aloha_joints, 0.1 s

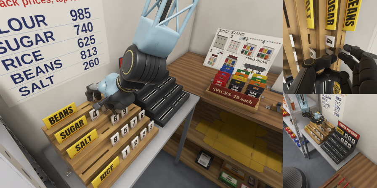R joints 33 46 26 124 30 -31 -37, 739 -152 988, 61 -17 -78, 74 -22 63, 4, tips 0 9 163, 30 50 178, 0 36 179, -30 -25 119. Torso joints 658. Camera 456 195 1364, 29 -74 -61, -93 -37 1
[0.584, 0.796, 0.448, 2.160, 0.517, -0.533, -0.641, 0.02, 0.000, 0.009, 0.163, 0.030, 0.050, 0.178, 0.000, 0.036, 0.179, -0.030, -0.025, 0.119, 0.658]

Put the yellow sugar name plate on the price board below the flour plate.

[0.491, 0.814, 0.463, 2.146, 0.615, -0.588, -0.653, 0.02, 0.000, 0.010, 0.162, 0.030, 0.050, 0.179, 0.000, 0.036, 0.179, -0.030, -0.025, 0.119, 0.659]
